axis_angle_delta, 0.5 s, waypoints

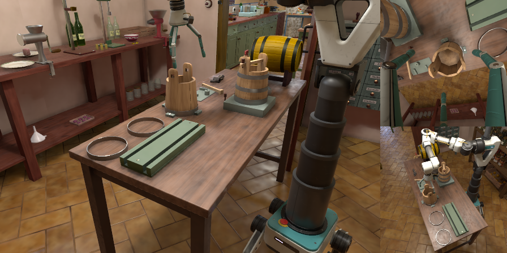R 169 -594 256, -16 -2 -99, 78 -61 -11, 169, tips 0 -91 200, 79 45 199, -78 45 199. Base. Camera 999 262 517, -64 -63 -45, -70 71 0

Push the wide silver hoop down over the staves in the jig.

position: 15.9 1.6 -14.8; rotation: 0.21 -0.78 0.60 8.6; gripper: 16.8; thumb: 0.0 0.0 0.0; index: 0.0 0.0 0.0; middle: 0.0 0.0 0.0
base: 0.0 0.0 0.0
